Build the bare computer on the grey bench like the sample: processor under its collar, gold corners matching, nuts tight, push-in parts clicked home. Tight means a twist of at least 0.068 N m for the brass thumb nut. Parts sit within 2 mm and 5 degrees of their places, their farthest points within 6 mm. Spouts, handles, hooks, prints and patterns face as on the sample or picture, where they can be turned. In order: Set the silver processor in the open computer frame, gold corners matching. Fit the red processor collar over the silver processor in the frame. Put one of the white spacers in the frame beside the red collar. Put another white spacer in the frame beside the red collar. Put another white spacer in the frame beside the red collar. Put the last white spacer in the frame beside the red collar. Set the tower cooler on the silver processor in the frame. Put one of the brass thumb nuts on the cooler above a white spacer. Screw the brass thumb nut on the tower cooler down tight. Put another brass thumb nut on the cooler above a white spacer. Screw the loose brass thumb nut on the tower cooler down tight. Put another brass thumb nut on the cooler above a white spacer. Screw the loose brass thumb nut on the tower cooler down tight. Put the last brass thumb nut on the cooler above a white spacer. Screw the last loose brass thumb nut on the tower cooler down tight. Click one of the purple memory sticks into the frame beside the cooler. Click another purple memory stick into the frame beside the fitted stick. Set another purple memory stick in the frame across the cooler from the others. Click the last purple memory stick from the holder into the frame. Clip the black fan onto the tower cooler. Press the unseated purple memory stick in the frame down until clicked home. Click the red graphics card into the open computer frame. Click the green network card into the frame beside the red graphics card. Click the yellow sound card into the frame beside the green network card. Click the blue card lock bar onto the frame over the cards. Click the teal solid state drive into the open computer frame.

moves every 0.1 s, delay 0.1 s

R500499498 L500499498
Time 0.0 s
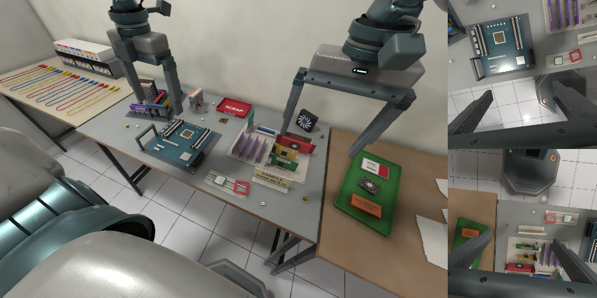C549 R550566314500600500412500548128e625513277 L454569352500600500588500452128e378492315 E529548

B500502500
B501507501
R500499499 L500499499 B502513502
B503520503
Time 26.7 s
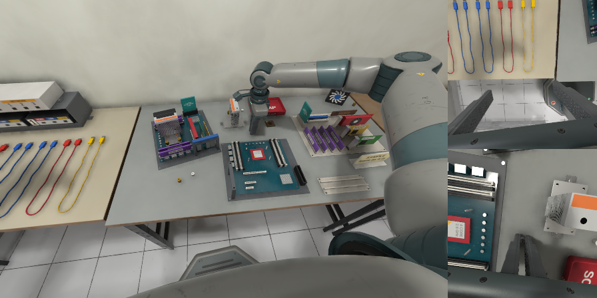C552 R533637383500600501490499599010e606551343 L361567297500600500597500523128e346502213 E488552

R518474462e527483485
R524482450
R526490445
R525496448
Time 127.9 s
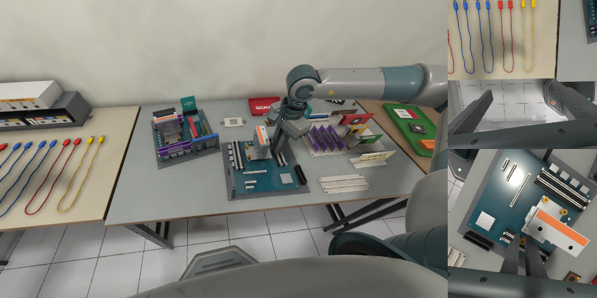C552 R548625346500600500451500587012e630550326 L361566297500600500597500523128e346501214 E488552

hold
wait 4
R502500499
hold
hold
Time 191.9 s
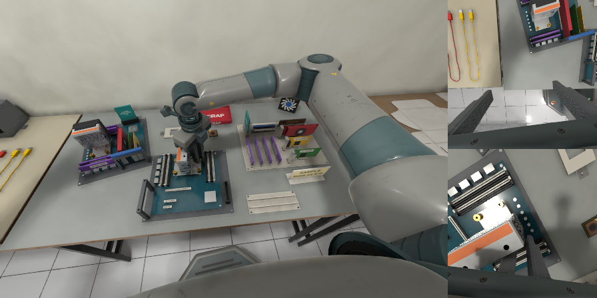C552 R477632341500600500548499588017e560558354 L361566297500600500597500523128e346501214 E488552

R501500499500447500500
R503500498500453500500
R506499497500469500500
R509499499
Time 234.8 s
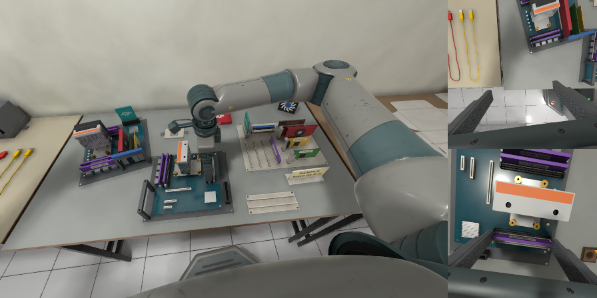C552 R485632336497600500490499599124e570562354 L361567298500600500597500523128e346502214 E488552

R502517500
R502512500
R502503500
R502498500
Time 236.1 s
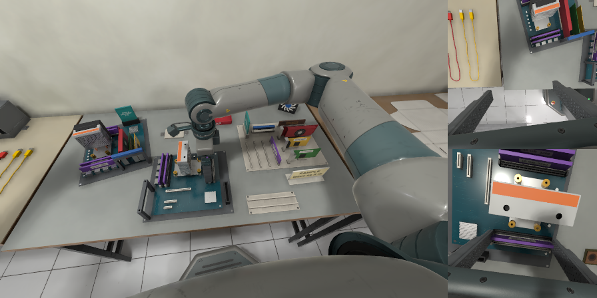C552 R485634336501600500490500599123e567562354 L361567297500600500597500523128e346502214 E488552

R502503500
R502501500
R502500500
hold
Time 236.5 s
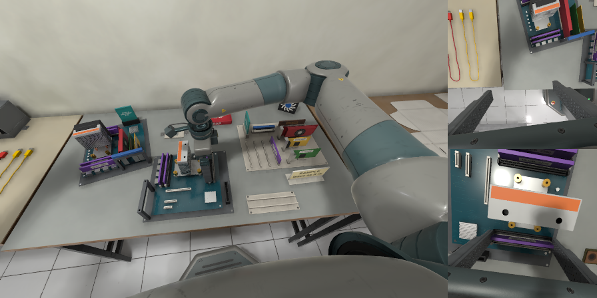C552 R485634336503600501489500599123e566561354 L361567298500600500597500523128e346502214 E488552

hold
R502500500500500500510
hold
R502497499
R501485499
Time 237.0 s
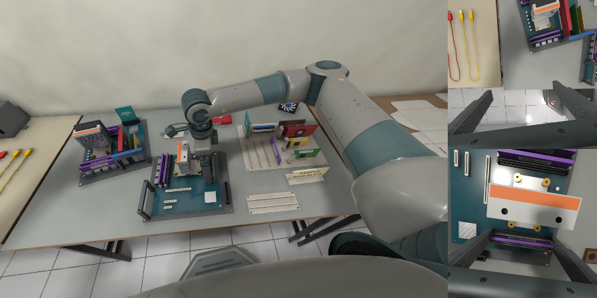C552 R485634336503600500489500599128e566562353 L361567297500600500597500523128e346502214 E488552

R504472500
R519468505
R537473510
R554483515
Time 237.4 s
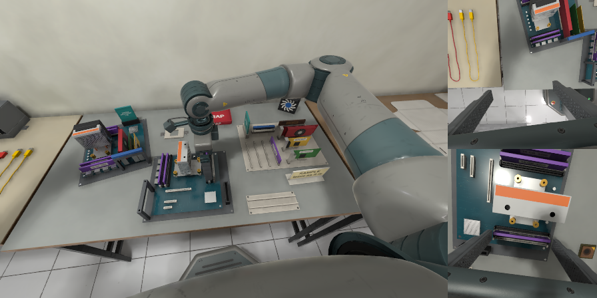C552 R488626337503600501489500599128e572556353 L361567297500600500597500523128e346502214 E488552

R563491517500500501500e567492486
R567496518 Le500499502
R568498518e570496478
R568501518e570499474
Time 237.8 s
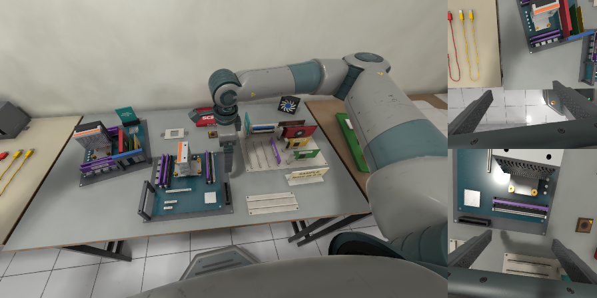C552 R507624343502600501489499599128e594556348 L361568297500600500597500523128e345503214 E488552

R568499519500501500500e568498470
R569499519e564497467
R569500519500500501500e562499463
R568501519e559498461
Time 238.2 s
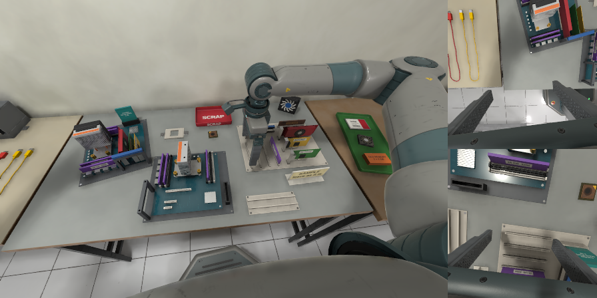C552 R529624349501600501490500600128e615554338 L361567297500600500597500523128e345502214 E488552

R565504518
R553513514500500500500
R539520510
R522518505
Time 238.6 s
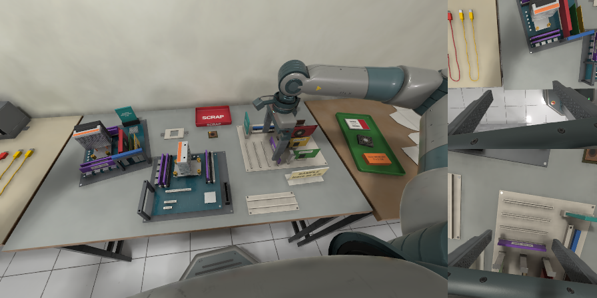C552 R548626355500600500490500599128e629555327 L361568297500600500597500523128e345502214 E488552

hold
R504503500
hold
hold
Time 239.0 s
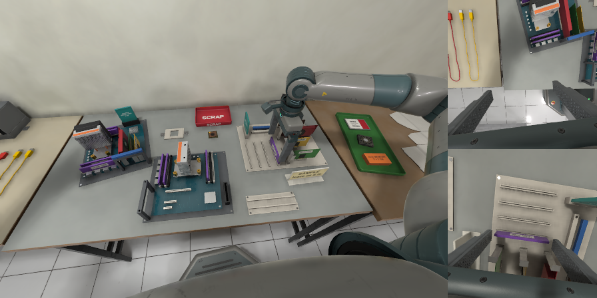C552 R552630356500600500490500599128e631557325 L361568297500600500597500523128e345502214 E488552

hold
R500505499
R501510499
R501512499
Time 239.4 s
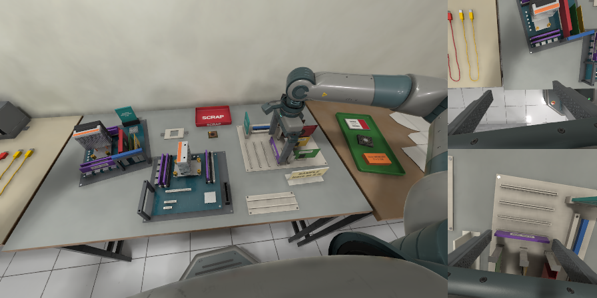C552 R552631355500600500490500599128e631557325 L361568297500600500597500523128e345502214 E488552

R501511500
R501507499
R500505499
hold
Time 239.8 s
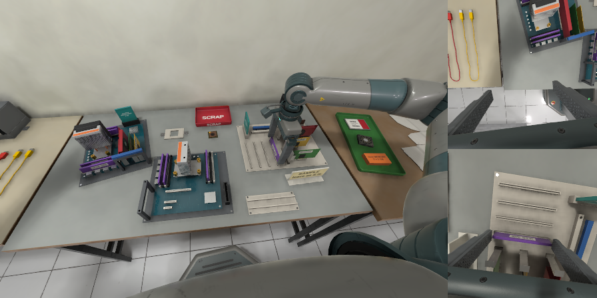C552 R552634355500600500490500599128e631559325 L361568297500600500597500523128e345502214 E488552

hold
hold
R501500499500500500484
hold
hold
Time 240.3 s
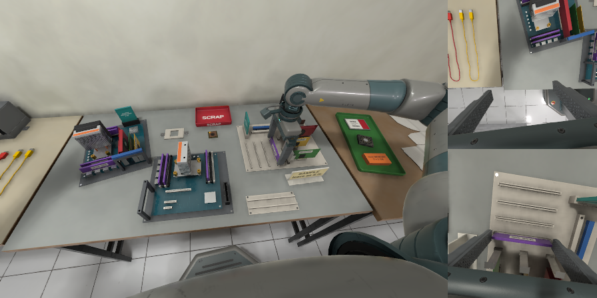C552 R552635356500600500490500599123e631559325 L361568297500600500597500523128e345502214 E488552

hold
R501492499
R501479499
R493466497
R478460493e485482515
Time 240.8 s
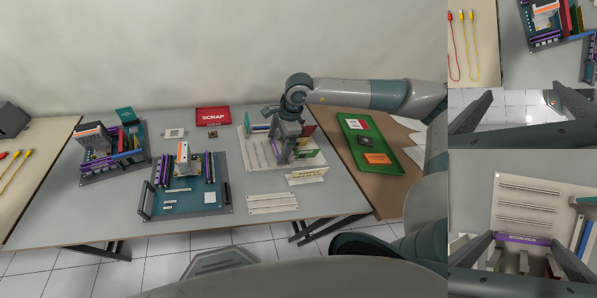C552 R552632355500600500490500599123e631557325 L361568297500600500597500523128e345502214 E488552

R461465488e470485526
R448477483e460489533
R439488481e450496537
R436495479e443499538 Le501498502
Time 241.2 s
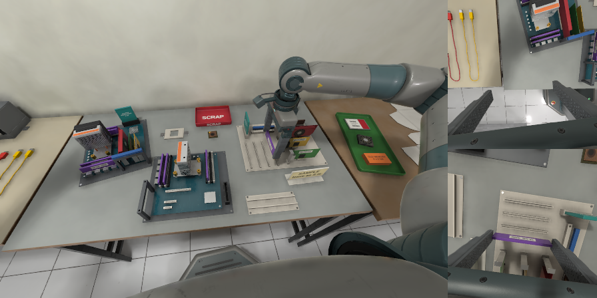C552 R540621352501600500490500599123e620553335 L361568297500600500597500523128e345502214 E488552

R434498478500500500500e437499537
R434500478
R434499478500500500500
R435499479
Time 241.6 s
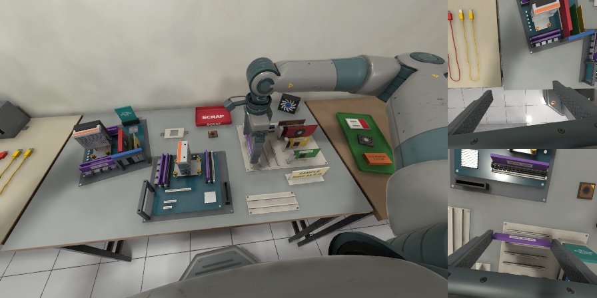C552 R519620345501600500490500599123e600552346 L361567297500600500597500523128e346501214 E488552

R435500479500500500500
R436501479
R445508481500500500500
R461519486
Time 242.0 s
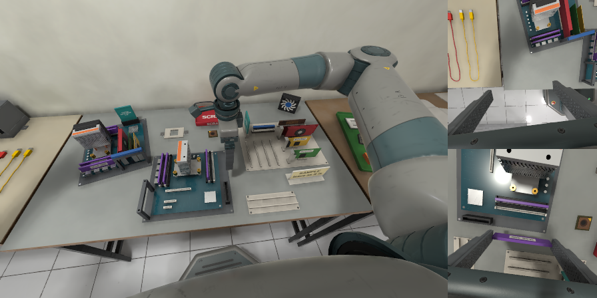C552 R498620339502600500490500599123e578553353 L361567297500600500597500523128e346501214 E488552

R479523492
R492517496
hold
hold
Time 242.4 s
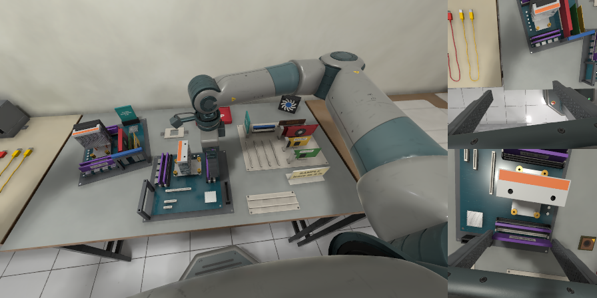C552 R490626336502600500490500599123e572557353 L361567297500600500597500523128e346501214 E488552

hold
hold
R500502499
R500505499
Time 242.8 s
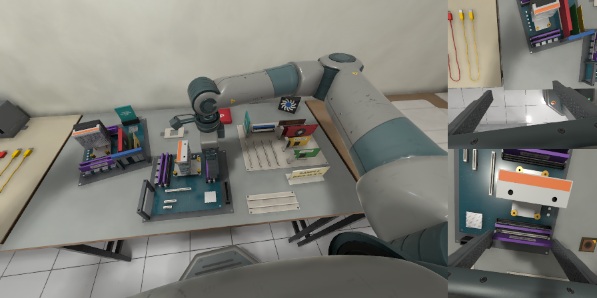C552 R490627336502600500490500599123e572557353 L361567297500600500597500523128e346501214 E488552

R500506499
R501506500
R501506500
R501506499
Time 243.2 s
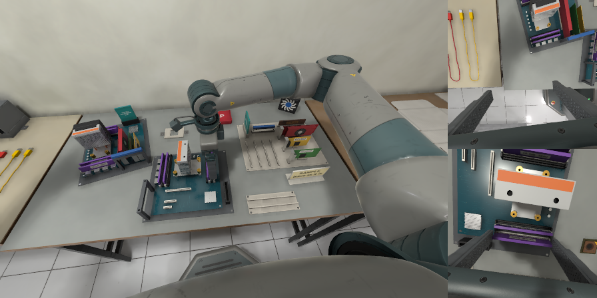C552 R490629336502600500490500599123e571559353 L361567297500600500597500523128e346501214 E488552

R501506499
R501507499
R502510500
R502512500
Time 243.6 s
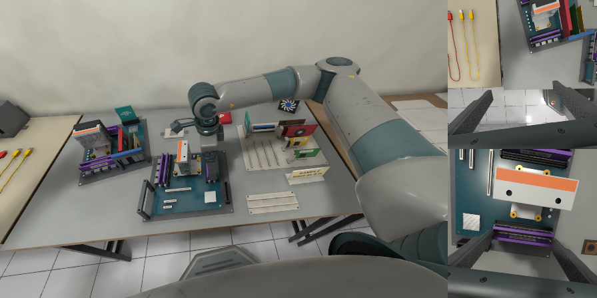C552 R490631336502600500490500599123e571560353 L361567297500600500597500523128e346501214 E488552

R502514500
R502518500
R502517500
R502513500
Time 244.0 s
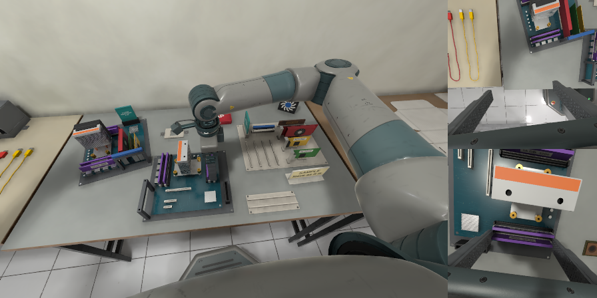C552 R489632337502600500490500599124e571561354 L361567298500600500597500523128e346501215 E488552

R502505500e499498500
R502497500e498495500
R502496499
hold
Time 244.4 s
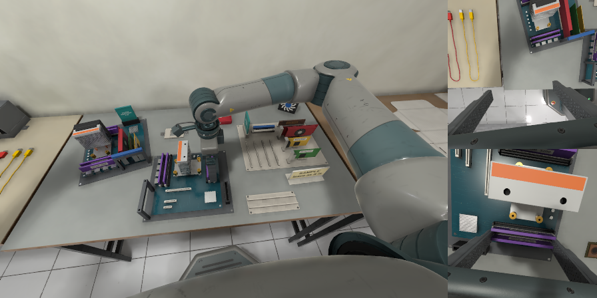C552 R490634336502600500490500599123e571561353 L361567298500600500597500523128e346501214 E488552

hold
hold
R502500500501500494500
R502503500501500490500
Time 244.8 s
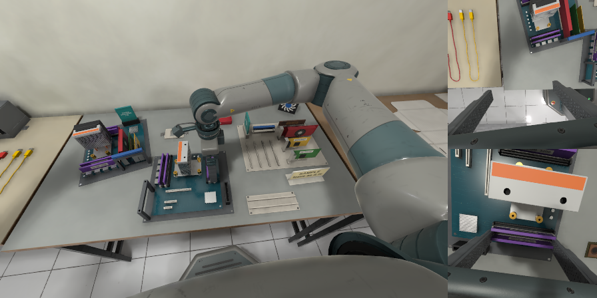C552 R490634336502600500490500599123e571561353 L361567297500600500597500523128e346502213 E488552

R502504500501500490500
hold
R503501500
R503499500
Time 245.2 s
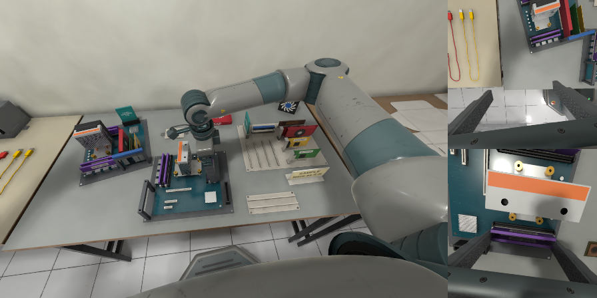C552 R490634337510600501490500599123e566560354 L361568297500600500597500523128e346501214 E488552

hold
hold
hold
R503499500500500503500
R502499500499500507500
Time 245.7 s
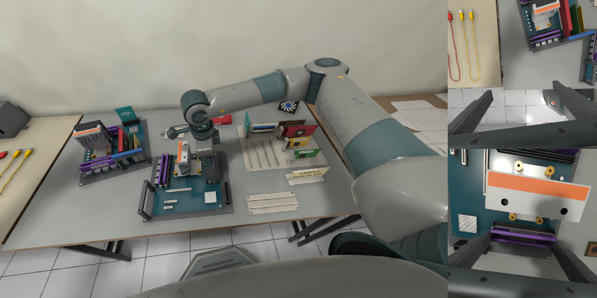C552 R490634336510600501490500599123e566560354 L361567297500600500597500523128e346501214 E488552

R502500500499500511500
R502500500499500512510
hold
hold
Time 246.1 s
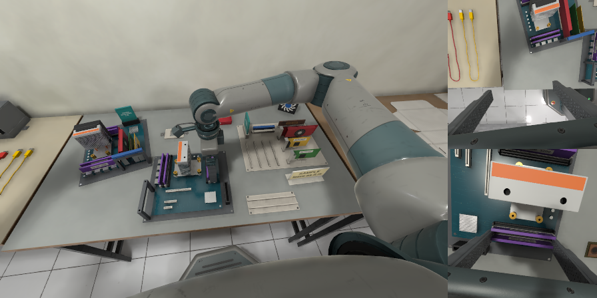C552 R490634336499600500490500599128e574563353 L361567297500600500597500523128e346502214 E488552

R500500499
R500497499500500501500
R501485499
R503469500500499500500
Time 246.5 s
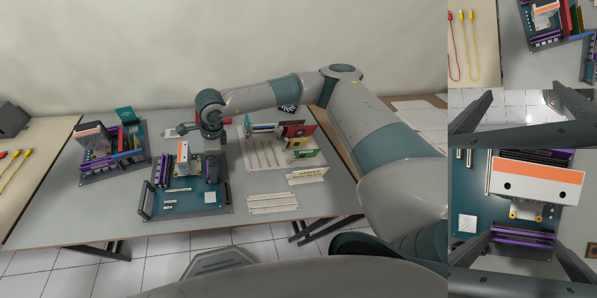C552 R490634336496600500490500599128e576562352 L361568297500600500597500523128e346502214 E488552

R508454506500495500500
R516446513500490500474
R528451525500487500500
R539462536500485499500
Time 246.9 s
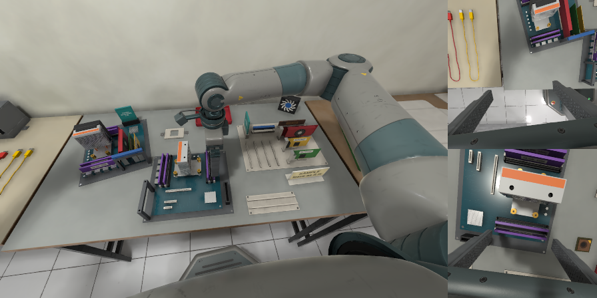C552 R492620339496600500484500599102e580553352 L361568297500600500597500523128e346502214 E488552

R548477544500485499500e545485488
R552487548500485499500e546492486
R553494549500485499500e545496484 Le500497502
R554498549501484499500e541499484 Le500502502
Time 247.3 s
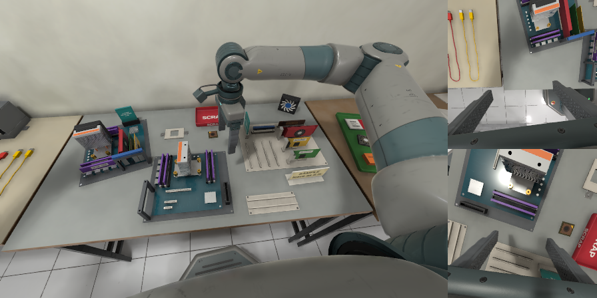C552 R507613353497600499467500595102e595550348 L361568297500600500597500523128e346502214 E488552

R554499549501484499500
R554499550501484499500
R554499550501484499500
R554500550501484499500
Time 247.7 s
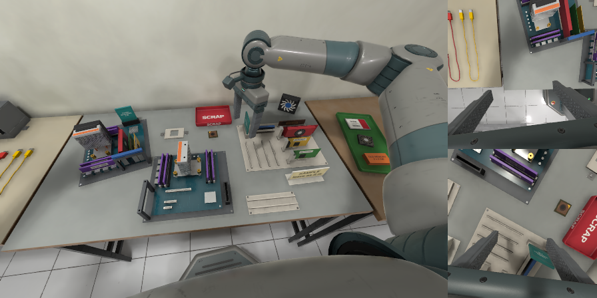C552 R523612369498600498451500587102e607549343 L361567297500600500597500523128e345502214 E488552

R554500550501484499500
R554500550501485499500
R554499550501485500500
R554499550501485500500
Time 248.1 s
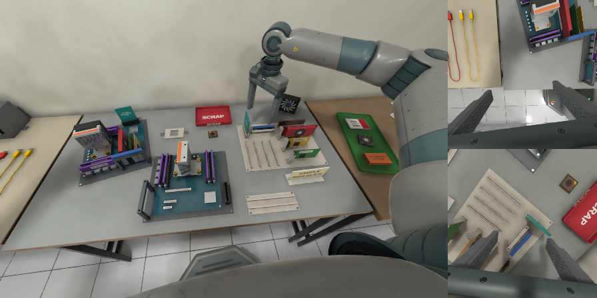C552 R540612385499600498437500577102e613550339 L361567297500600500597500523128e345502214 E488552

R554499550501484499500e504497497
R554499550502484499500
R554499550502484499500
R554499550502484499500
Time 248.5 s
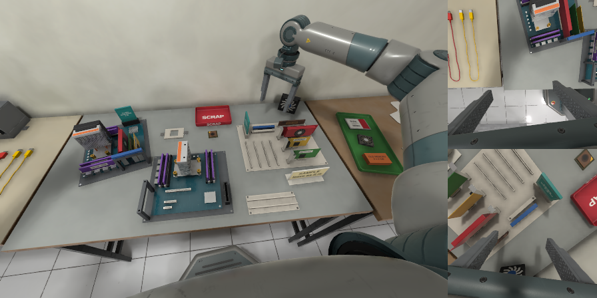C552 R557612402499600498424500565102e614549339 L361567297500600500597500523128e345502213 E488552

R553499550502484499500
R551501548501485499500
R542508540501487499500
R532516530501489499500
